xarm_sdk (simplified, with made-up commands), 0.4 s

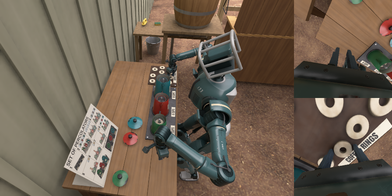R 278 -495 16, 0 -1 -100, -62 -79 0, 62. L 331 429 223, 1 0 -100, 36 -93 0, 24. Base. Camera 347 860 1103, 8 -69 -72, -99 -12 0
right.set_servo_cartesian([277.8, -495.2, 15.9, 179.7, -0.4, -38.0])
right.set_gripper_position(482)
left.set_servo_cartesian([330.6, 429.2, 222.6, 179.8, -0.4, 21.2])
left.set_gripper_position(182)
base.move(0.0, 0.0, 0.0)

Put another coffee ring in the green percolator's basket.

right.set_servo_cartesian([277.7, -495.2, 17.8, 179.7, -0.4, -38.0])
right.set_gripper_position(387)
left.set_gripper_position(186)
base.move(0.0, -0.1, 0.0)
